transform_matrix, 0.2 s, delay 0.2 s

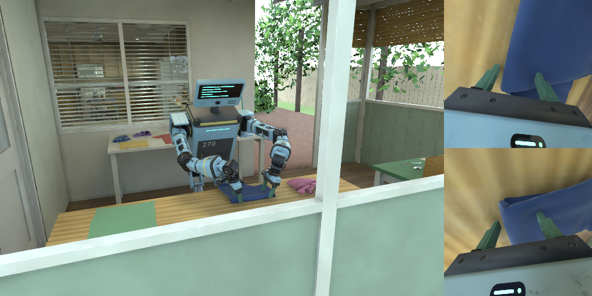R 590 -44 829, -14 26 -96, -99 -1 14, 77. L 601 141 831, -13 -26 -96, -99 -2 14, 74. Base. Camera 2007 -662 1547, -90 34 -26, 35 93 -2
right matrix: -0.024 -0.990 -0.139 0.590 -0.966 -0.013 0.259 -0.044 -0.258 0.140 -0.956 0.829; gripper: 0.077
left matrix: 0.052 -0.990 -0.129 0.601 -0.965 -0.017 -0.261 0.141 0.256 0.138 -0.957 0.831; gripper: 0.074
base: 0.000 0.000 0.000

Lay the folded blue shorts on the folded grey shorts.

right matrix: -0.024 -0.990 -0.137 0.590 -0.966 -0.013 0.258 -0.043 -0.258 0.138 -0.956 0.819
left matrix: 0.050 -0.990 -0.128 0.601 -0.965 -0.015 -0.260 0.140 0.256 0.137 -0.957 0.820
